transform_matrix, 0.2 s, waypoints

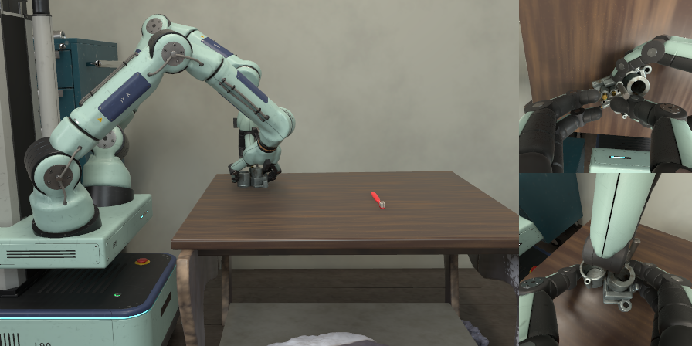R 518 177 526, -33 69 -64, 90 44 1, 74, tips 0 -48 176, 15 45 178, -15 53 178. L 510 228 553, 0 0 -100, 16 -99 0, 13, tips 0 18 159, 15 -17 160, -15 -16 160. Camera 648 -1617 863, -6 98 -18, 100 5 -2
right matrix: -0.288 0.898 -0.333 0.518 0.576 0.440 0.689 0.177 0.765 0.006 -0.644 0.526; gripper: 0.074; thumb: 0.000 -0.048 0.176; index: 0.015 0.045 0.178; middle: -0.015 0.053 0.178
left matrix: 0.987 0.163 -0.001 0.510 0.163 -0.987 -0.001 0.228 -0.001 0.001 -1.000 0.553; gripper: 0.013; thumb: 0.000 0.018 0.159; index: 0.015 -0.017 0.160; middle: -0.015 -0.016 0.160

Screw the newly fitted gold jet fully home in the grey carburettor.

right matrix: -0.285 0.898 -0.336 0.517 0.576 0.440 0.689 0.177 0.766 0.003 -0.643 0.526; gripper: 0.060; thumb: 0.000 -0.023 0.170; index: 0.015 0.027 0.175; middle: -0.015 0.030 0.176
left matrix: 0.987 0.159 -0.001 0.510 0.159 -0.987 -0.001 0.228 -0.001 0.001 -1.000 0.553; gripper: 0.012; thumb: 0.000 0.016 0.159; index: 0.015 -0.016 0.160
